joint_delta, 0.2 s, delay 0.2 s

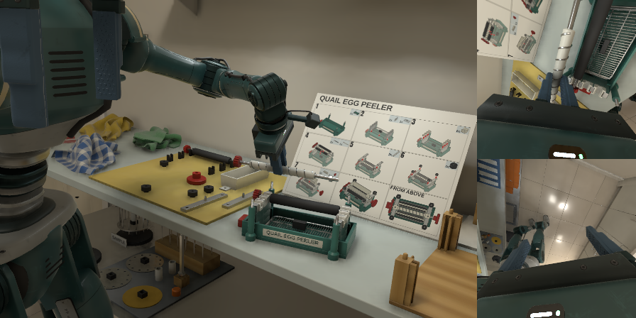R joints 12 116 13 117 -55 99 -150, 303 -372 1243, 0 0 -100, 0 -100 0, 110. L joints 61 52 -71 116 49 -114 38, 426 312 990, 14 48 -86, -25 -83 -50, 17. Torso joints 476. Base. Camera 481 -707 1304, -14 95 -28, 99 16 4

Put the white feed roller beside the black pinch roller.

R501500500500501501500500 L624334313342529534598483 B500500500
